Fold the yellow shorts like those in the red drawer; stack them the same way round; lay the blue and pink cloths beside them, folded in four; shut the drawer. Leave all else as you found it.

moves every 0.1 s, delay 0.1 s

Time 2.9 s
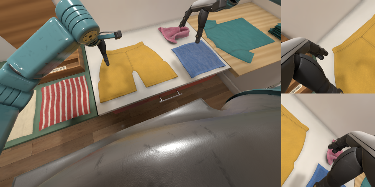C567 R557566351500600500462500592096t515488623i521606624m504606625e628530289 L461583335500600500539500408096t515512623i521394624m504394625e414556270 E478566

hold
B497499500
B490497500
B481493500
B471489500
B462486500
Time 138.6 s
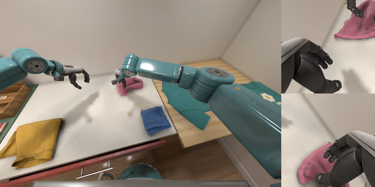C551 R475602352497600504443495582038t515521624i521573625m504573625e558553301 L423593342500600499467499406040t515481624i521426625m504426625e377548258 E500550

Ri500508500
hold
hold
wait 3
R501500500 B500500501
R503500500 B500500503
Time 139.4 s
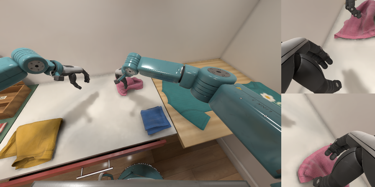C551 R476602352497600504440495580055t515512624i521582625m504582625e559553301 L423593342500600499467499406040t515481624i521426625m504426625e377548258 E500550

R505500501499501500500 B500499505
R506500501 B500499506
R507500502500502500500 B500499507
R508500502 B500499509
R509500502500502500500 B500499510
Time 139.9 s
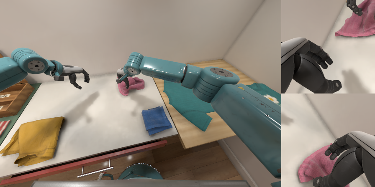C551 R478602353497600503441495581055t515512624i521582625m504582625e561553301 L423593342500600499467499406040t515481624i521426625m504426625e377548259 E500550

R511500502500503500500 B500499511
R513500502500503500500 B500498513
R514500502500503500500e511496501 B500498514
R515500502500503500500 B500498515
R516500502500503499500 B500498516
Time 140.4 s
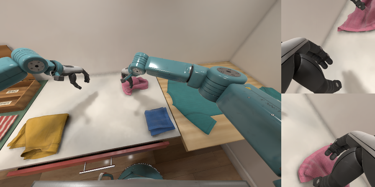C551 R485602354497600504445495584055t515512624i521582625m504582625e566553301 L423593342500600499467499406040t515481624i521426625m504426625e377548259 E500550

R517501502500504499500 B500498518
R518501502500504500500 B500498519
R519500501500504500500 B500497519
R519500501500504500500 B500497520
R521500501500505500500 B500497521
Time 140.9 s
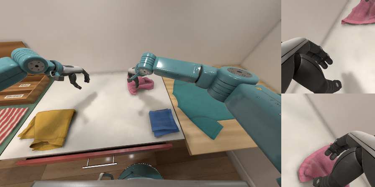C551 R494602355498600504451495587055t515512624i521582625m504582625e574552300 L423593342500600499467499406040t515481624i521426625m504426625e377548259 E500550

R521500501499505500500 B500498522
R521500501500505500500 B501498523
R522500500500505500500 B501497523
R523500500500505500500 B500497523
R524500499500505500500e518497496 B500497524
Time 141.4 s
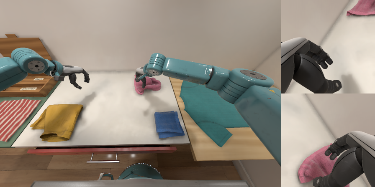C551 R505602355498600504459495591055t515512624i521582625m504582625e583553298 L423593342500600499467499406040t515481624i521426625m504426625e377548259 E500550

R523500498500505500500 B500497524
R523500499500505500500 B500497524
R524500499500505500500 B500497524
R524500498500505500500 B500497525
R523500497499505500500 B500497525
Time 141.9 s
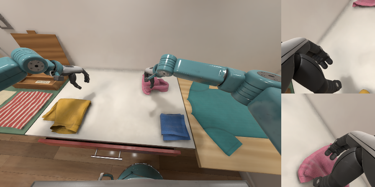C551 R518602354498600505468495595055t515512624i521582625m504582625e592552296 L423593342500600499467499406040t515481624i521426625m504426625e377548260 E500550

R523500496499505500500 B500497524
R523500496500505500500 B500497523
R523501496500505500500 B500497523
R522501496500505500500e515496492 B500497523
R521500496500505499500 B500497523
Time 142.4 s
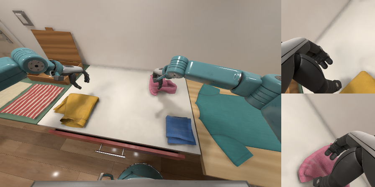C551 R530602353498600504477495597055t515512624i521582625m504582625e601553291 L423593342500600499467499406040t515481624i521426625m504426625e377548259 E500550

R521499495500505499500 B500497522
R520500495500504500500 B500497521
R519500495500504500500 B500497520
R518500495500504500500 B500498520
R518500495499504500500 B500498519
